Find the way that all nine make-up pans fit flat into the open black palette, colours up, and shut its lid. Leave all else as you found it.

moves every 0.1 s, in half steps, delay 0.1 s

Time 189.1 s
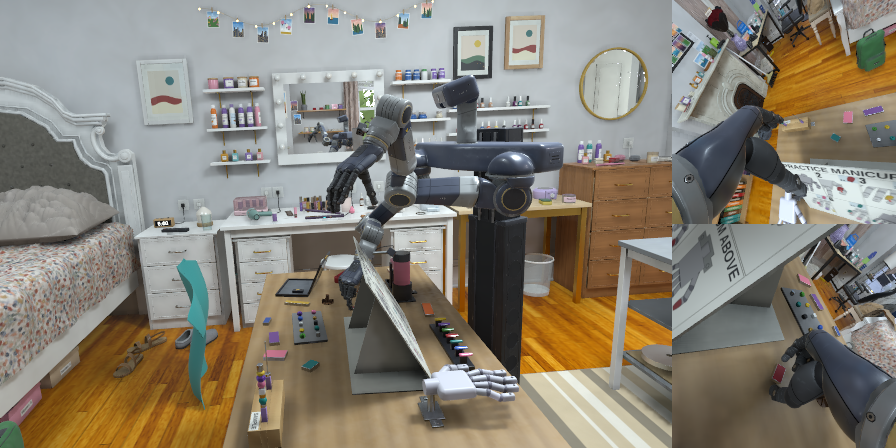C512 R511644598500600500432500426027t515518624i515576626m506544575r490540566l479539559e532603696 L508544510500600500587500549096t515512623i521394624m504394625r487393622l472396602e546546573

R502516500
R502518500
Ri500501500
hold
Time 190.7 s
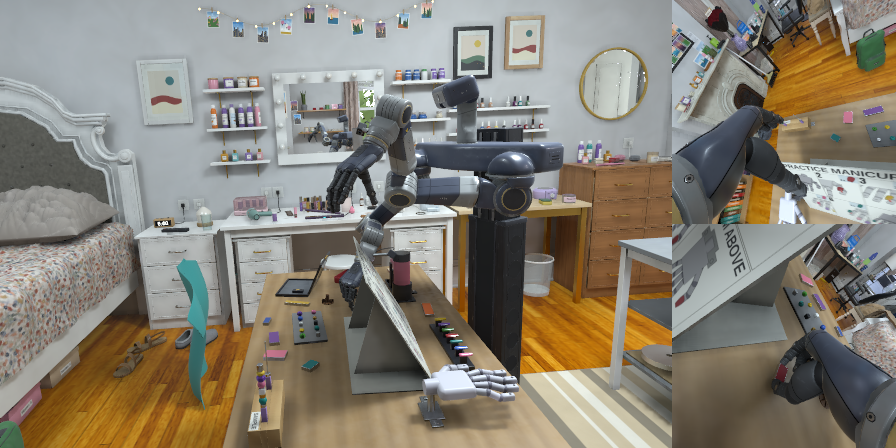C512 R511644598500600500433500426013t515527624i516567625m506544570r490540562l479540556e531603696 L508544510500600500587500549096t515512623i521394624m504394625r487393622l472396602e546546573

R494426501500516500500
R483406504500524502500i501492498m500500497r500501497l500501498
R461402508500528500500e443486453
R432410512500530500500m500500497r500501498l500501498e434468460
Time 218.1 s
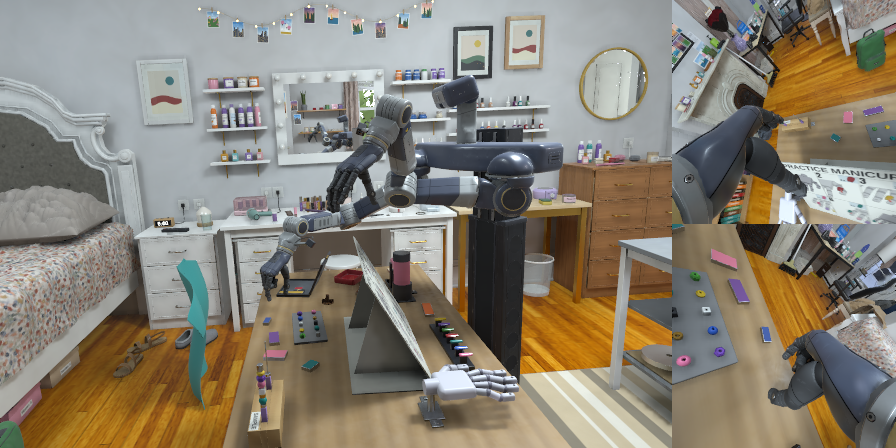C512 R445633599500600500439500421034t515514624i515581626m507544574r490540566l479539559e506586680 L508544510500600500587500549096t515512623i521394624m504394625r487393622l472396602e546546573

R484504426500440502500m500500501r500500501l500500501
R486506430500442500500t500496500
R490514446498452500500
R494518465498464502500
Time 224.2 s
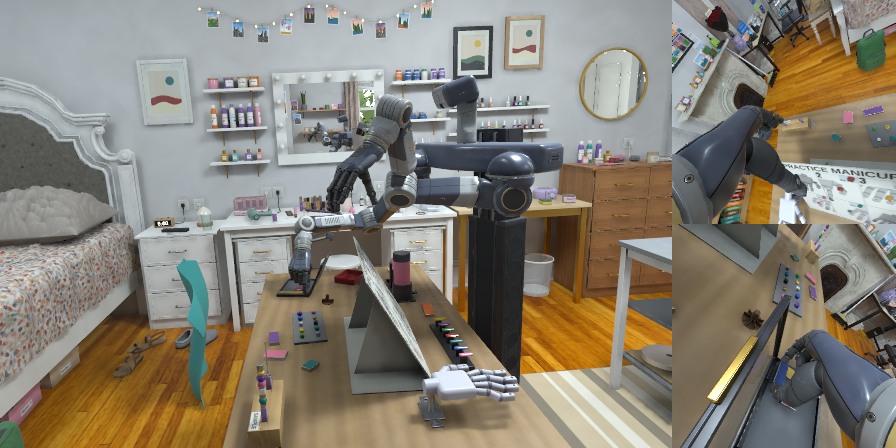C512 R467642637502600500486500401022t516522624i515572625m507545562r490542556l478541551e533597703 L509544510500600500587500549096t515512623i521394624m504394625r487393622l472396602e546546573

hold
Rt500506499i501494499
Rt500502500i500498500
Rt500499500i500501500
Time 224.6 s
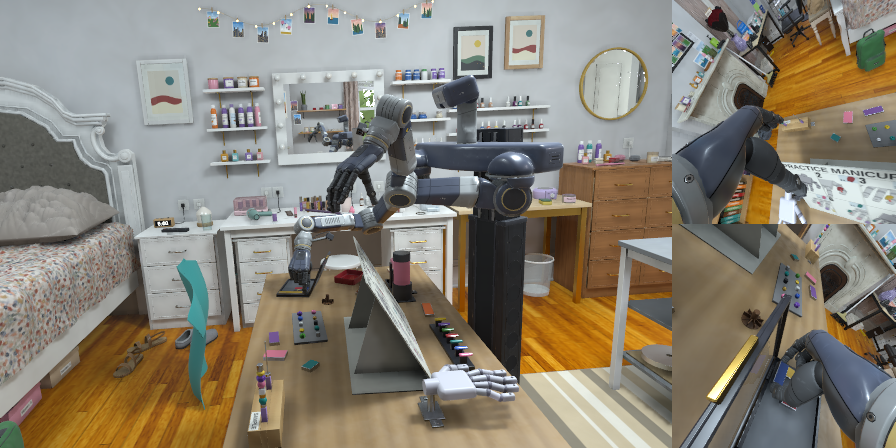C512 R467642637502600500486500401022t516521624i515572625m507545562r490542556l478541551e533597703 L508544510500600500587500549096t515512623i521394624m504394625r487393622l472396602e546546573

Rt500498500i500502500
Ri500502500
hold
Rt500499500m500499502r500499502l500499501
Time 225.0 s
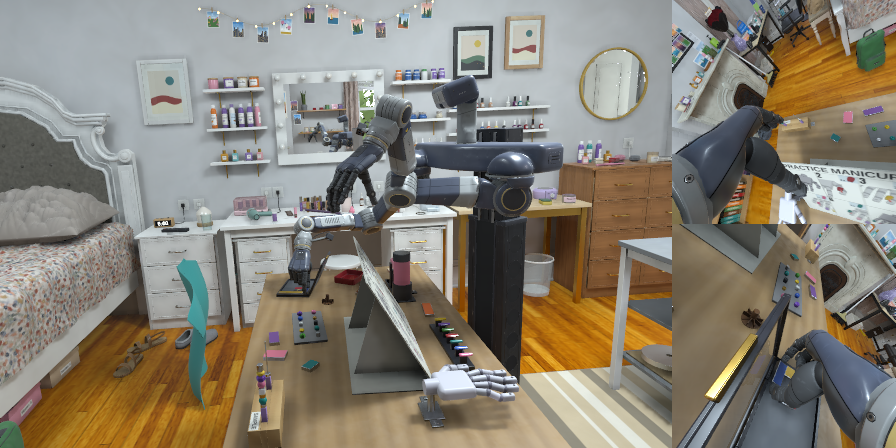C512 R467642638502600500486500401025t516520624i515574625m507545562r490542556l478541551e533597703 L508544510500600500587500549096t515512623i521394624m504394625r487393622l472396602e546546573

Ri500501500m500499506r500499504l500499503
Rt499499500
Rt499499500m500500506r500499506l501499505
Rm500500506r500499505
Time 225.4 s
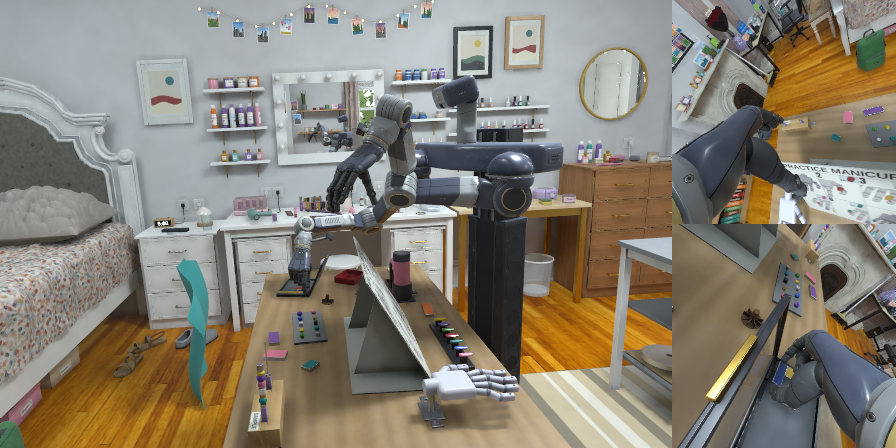C512 R467642637502600500486500401026t515519624i515575625m507544568r490541560l478540554e533597703 L508544510500600500587500549096t515512623i521394624m504394625r487393622l472396602e546546573

Rr500499505l500500503
Rm500500503r500500502l500500502
R502498498r500500502
R502484498r500500501
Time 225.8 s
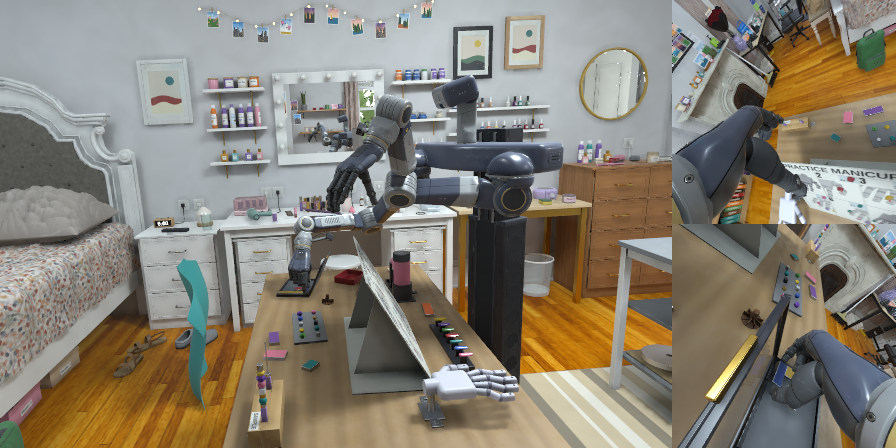C512 R467642637502600500486500401026t515518624i515575625m507544574r490540565l478540558e533597703 L508544510500600500587500549096t515512623i521394624m504394625r487393622l472396602e546546573

R504472502502500500500l500500501
R512470518508500501500
R519476528512500501500
R519496528510500501500e506480519
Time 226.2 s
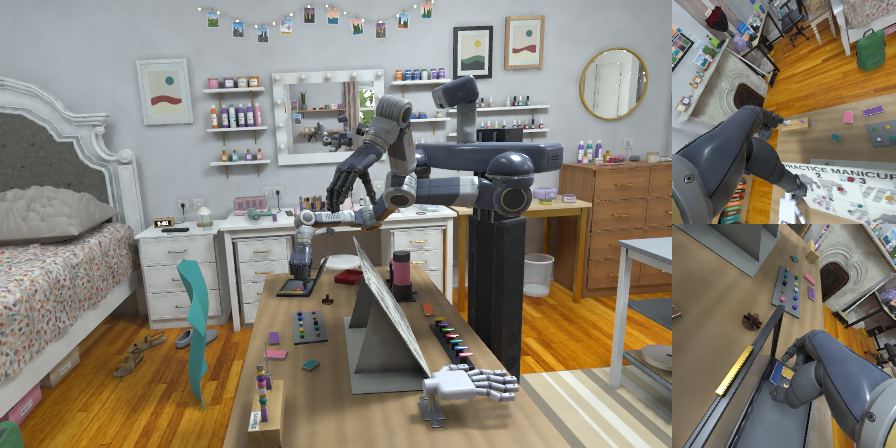C512 R469636641501600505486505401026t515518624i515575625m507544574r490540566l478540559e533594705 L508544510500600500587500549096t515512623i521394624m504394625r487393622l472396602e546546573

R514514518508500501500
R507518509
R504514500
R500510500
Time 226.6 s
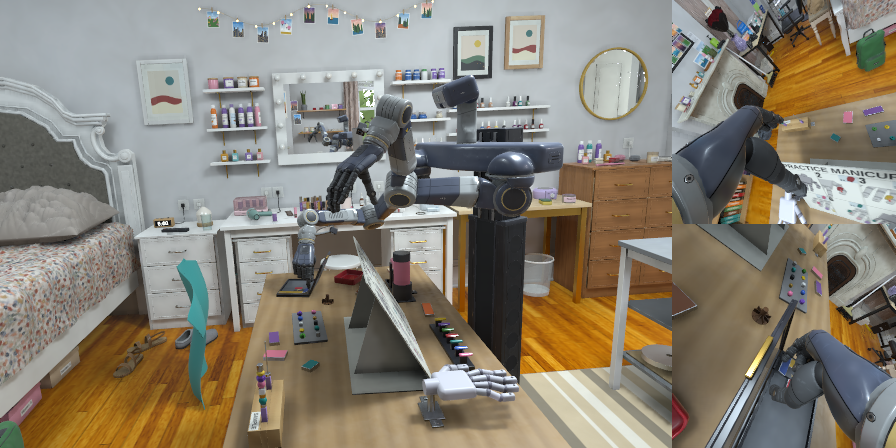C512 R471638643501600508486508401026t515518624i515575625m507544574r490540566l478540559e535594707 L508544510500600500587500549096t515512623i521394624m504394625r487393622l472396602e546546573

R500508500
R498506500
R496504500
R496502496
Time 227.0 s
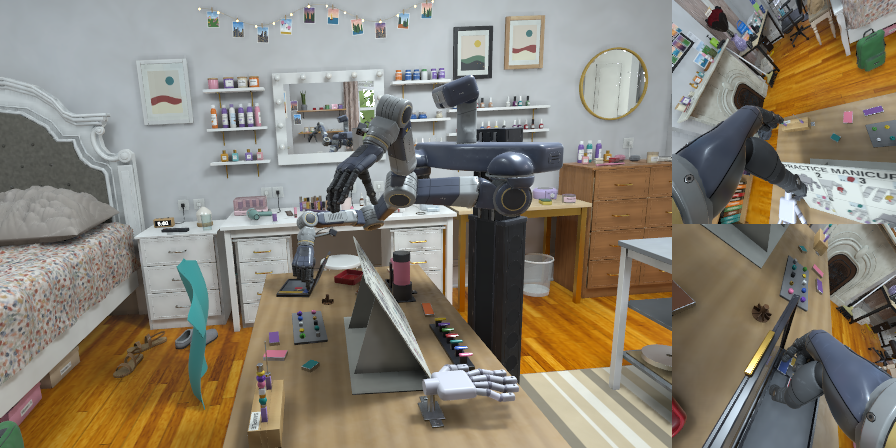C512 R470640644501600508486508401026t515518624i515575625m507544574r490540566l478540559e534594706 L508544510500600500587500549096t515512623i521394624m504394625r487393622l472396602e546546573

hold
R502500502
R505500509
R504500502
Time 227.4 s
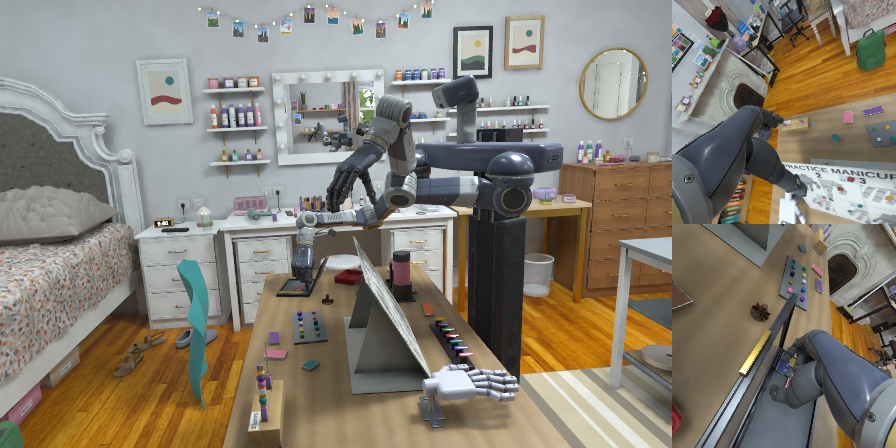C512 R469640644501600508486508401026t515518624i515575625m507544574r490540566l478540559e534594706 L508544510500600500587500549096t515512623i521394624m504394625r487393622l472396602e546546573

R503502492
R505500493
R508494501
R508482503
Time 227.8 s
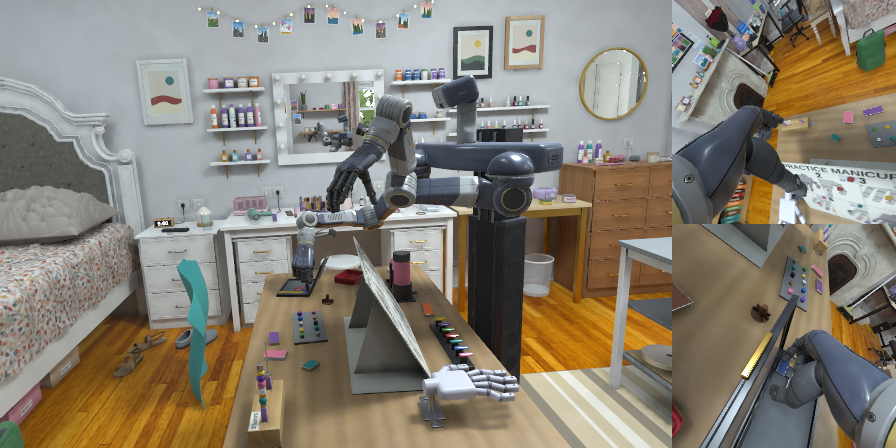C512 R470640643501600508486508401026t515518624i515575625m507544574r490540566l478540559e534595706 L508544510500600500587500549096t515512623i521394624m504394625r487393622l472396602e546546573

R504472500
R502480500
hold
hold
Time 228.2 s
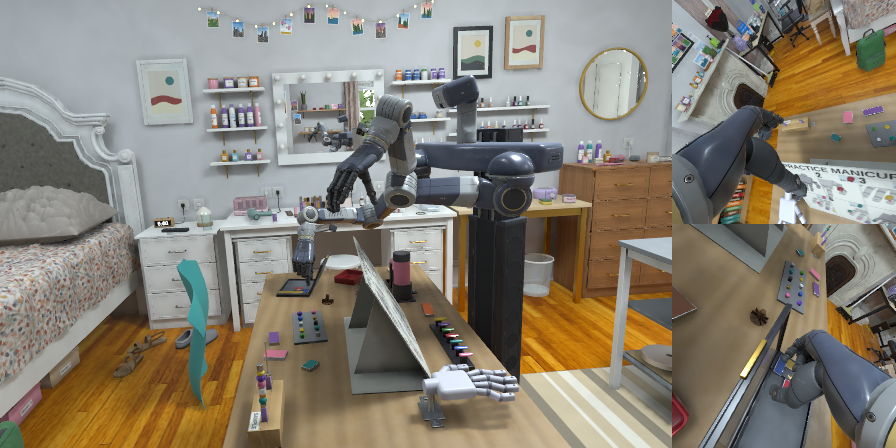C512 R470635644501600508486508401026t515518624i515575625m507544574r490540566l478540559e534593707 L509544510500600500587500549096t515512623i521394624m504394625r487393622l472396602e546546573

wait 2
R502498498 L504498498
R502490498e494480501 L504490498e500482496
R502478498e494468501 L504480498e500470498
R504468500e496460502 L504470500e500460498
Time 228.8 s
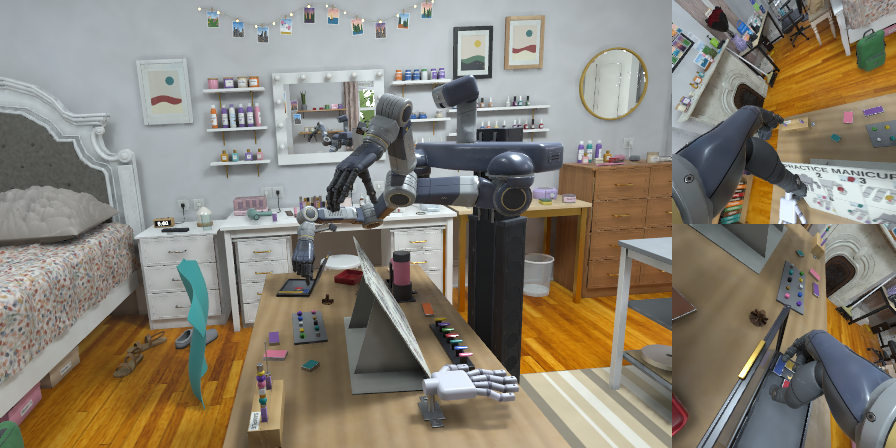C512 R470634643501600508486508401026t515518624i515575625m507544574r490540566l478540559e534592707 L508543510500600500587500549096t515512623i521394624m504394625r487393622l472396602e546545573

R504460500e496456502 L504460500e500454496
R502450500e492452501 L504450500e501446492
R502452500e492454499 L504454498e501448494
R502460498e494456499 L504462498e500454496
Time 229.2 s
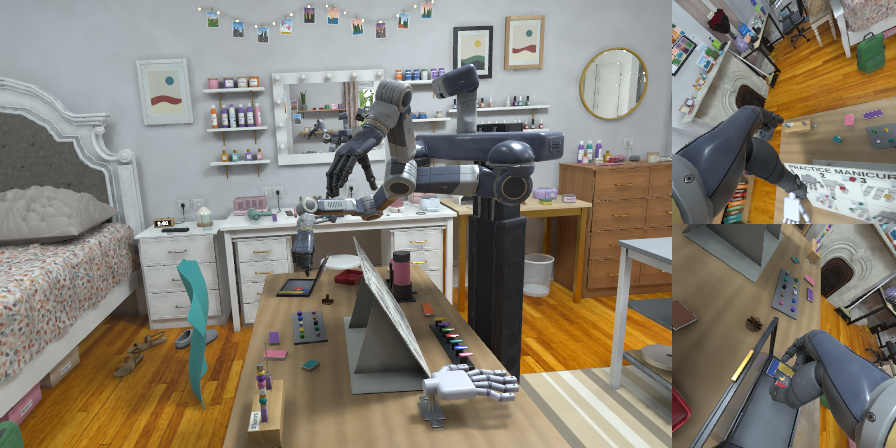C512 R470625644501600508486508401026t515518624i515575625m507544574r490540566l478540559e534583707 L508533510500600500587500549096t515512623i521394624m504394625r487393622l472396602e546536573

R502462498e494456499 L502464498e500456496
R502464500e496458500 L502464500e500456496
R502462500e496456500 L504462500e500454498
R504460500e496454500 L504460500e500452498
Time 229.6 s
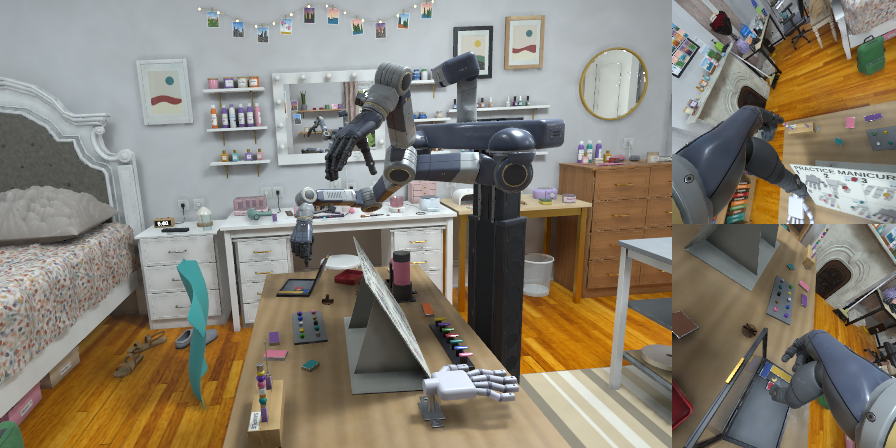C512 R470615644501600508486508401026t515518624i515575625m507544574r490540566l478540559e534572707 L508523510500600500587500549096t515512623i521394624m504394625r487393622l472396602e546525573

R504458500e494452499 L504460498e500452496
R504458498e494454499 L504460498e500452496
R502460498e494454499 L504462498e500452496
R502462500e494454499 L504462498e500452498
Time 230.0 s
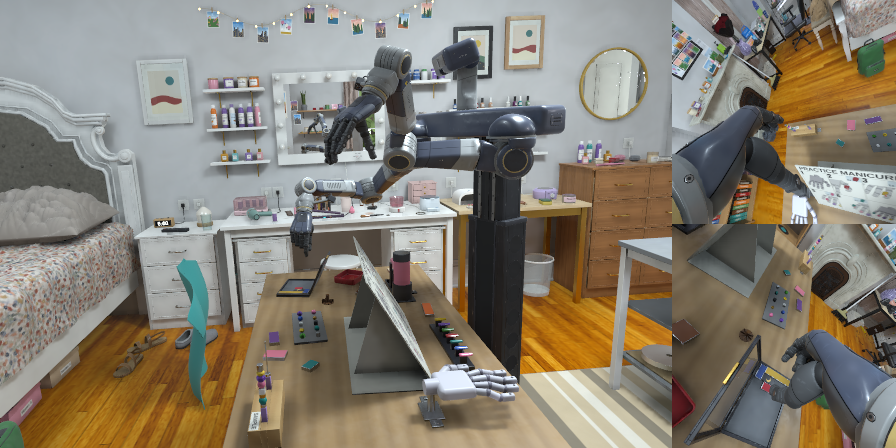C512 R470606643501600508486508401026t515518624i515575625m507544574r490540566l478540559e534563707 L508514510500600500587500549096t515512623i521394624m504394625r487393622l472396602e546516573

R502460500e494454499 L504460500e500452498
R502460500e494456499 L504460500e500452496
R504462498e494458499 L504464500e500456496
R504464498e494458499 L504466498e500458496
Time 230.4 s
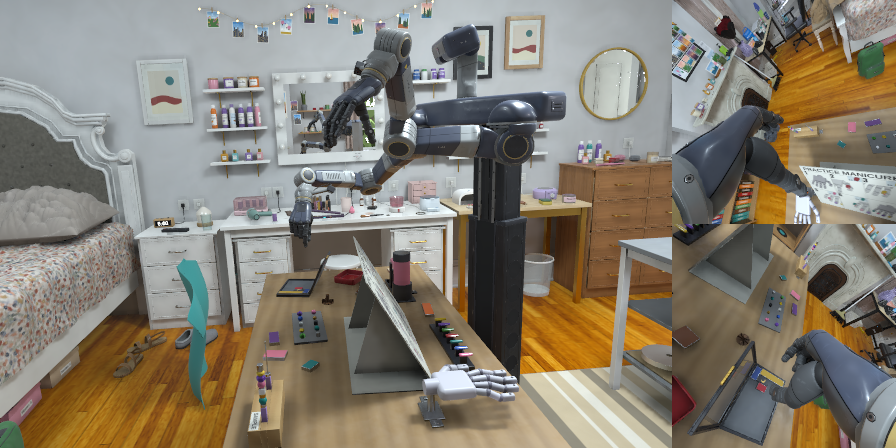C512 R470598644501600508486508401026t515518624i515575625m507544574r490540566l478540559e534556707 L508506510500600500587500549096t515512623i521394624m504394625r487393622l472396602e546509573

R502464500e494458499 L504466498e500456496
R502470500e496460498 L504470498e500460498
R502480498e496466498 L504480498e500468500
R504492498e496480498
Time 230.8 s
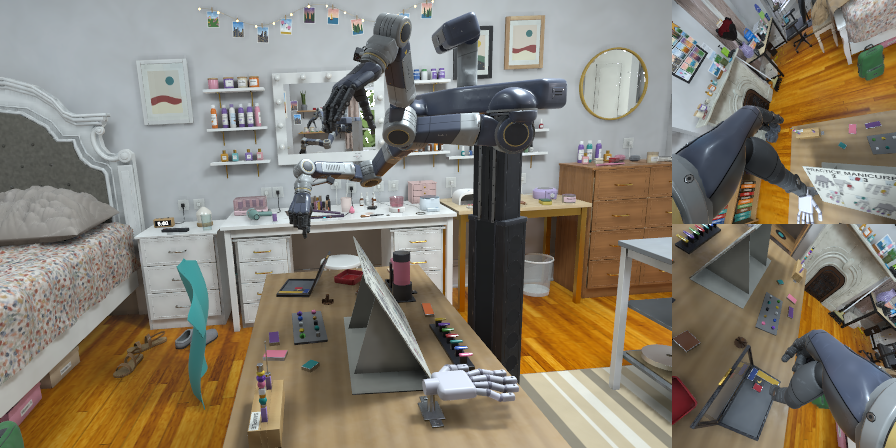C512 R470590644501600508486508401026t515518624i515575625m507544574r490540566l478540559e534548707 L508499510500600500587500549096t515512623i521394624m504394625r487393622l472396602e546502573

hold
hold
hold
hold
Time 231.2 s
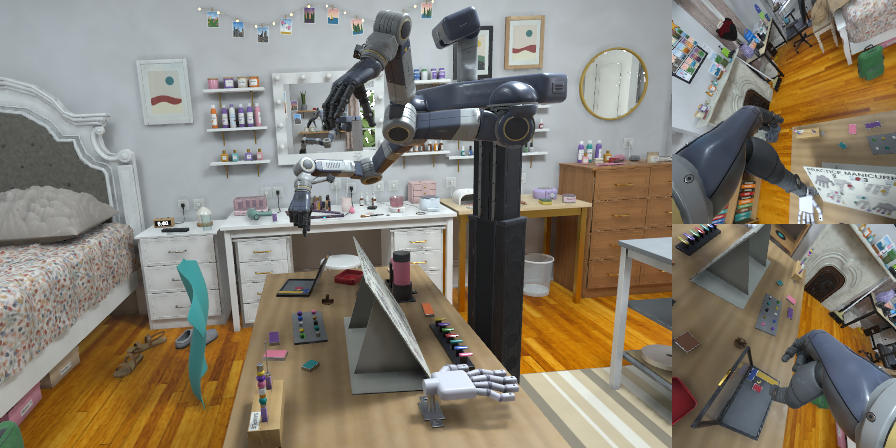C512 R470589643501600508486508401026t515518624i515575625m507544574r490540566l478540559e534546707 L508498510500600500587500549096t515512623i521394624m504394625r487393622l472396602e546500573

hold
Re488466515
Re482434530
Re476418529
R502500500500500500500e475414523
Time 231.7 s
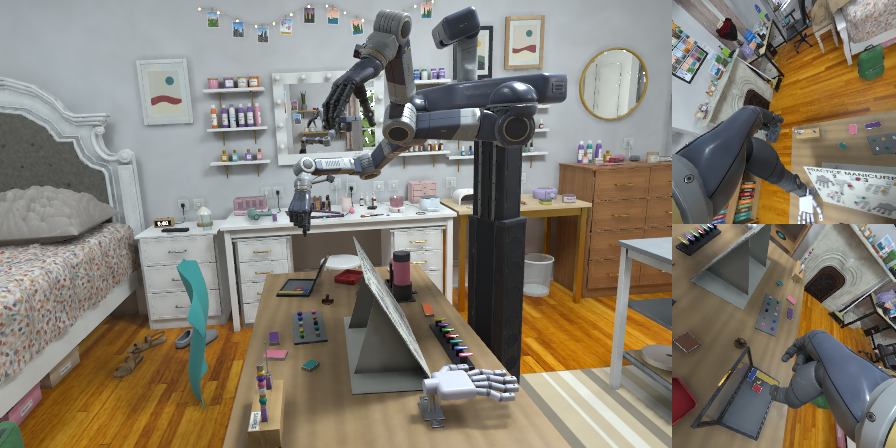C512 R470589643501600509486509401026t515518624i515575625m507544574r490540566l478540559e531535712 L508498510500600500587500549096t515512623i521394624m504394625r487393622l472396602e546500573

Re474416515
Re475414509
Re475412503
Re478418497
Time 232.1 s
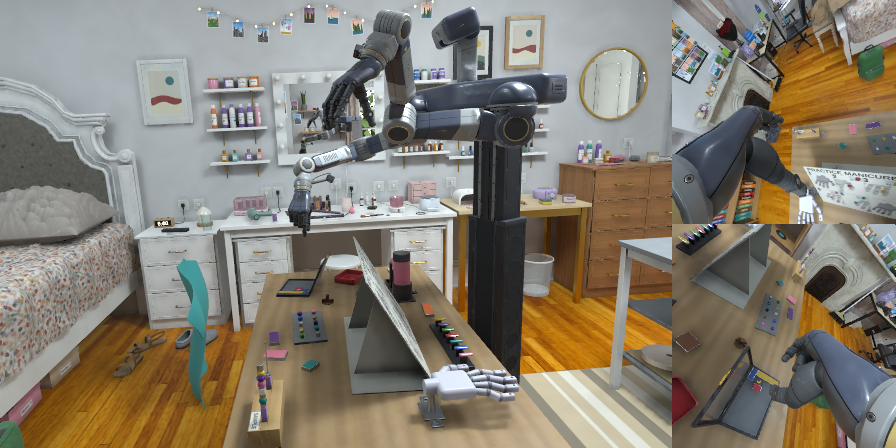C512 R470589643501600509486509401026t515518624i515575625m507544574r490540566l478540559e528522714 L508498510500600500587500549096t515512623i521394624m504394625r487393622l472396602e546500573

Re475424489
Re474426481
Re484450486
L504502500
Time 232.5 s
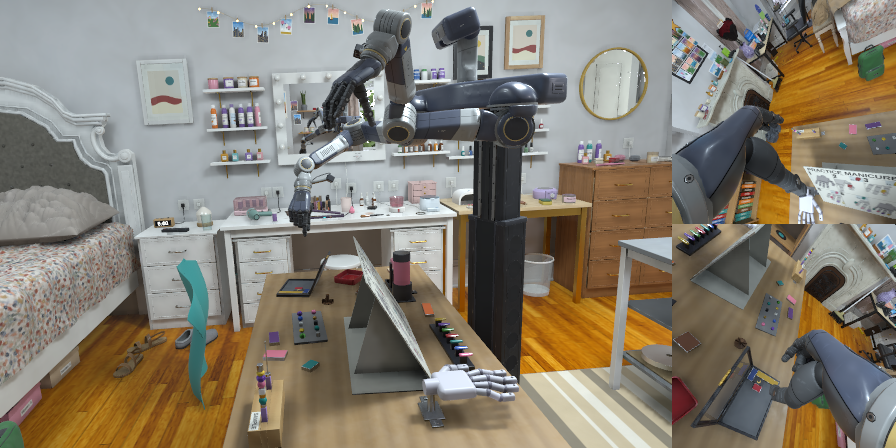C512 R470589643501600509486509401026t515518624i515575625m507544574r490540566l478540559e522505712 L508497510500600500587500549096t515512623i521394624m504394625r487393622l472396602e546500573

hold
hold
hold
R504484498500496500500t500495500i500505500
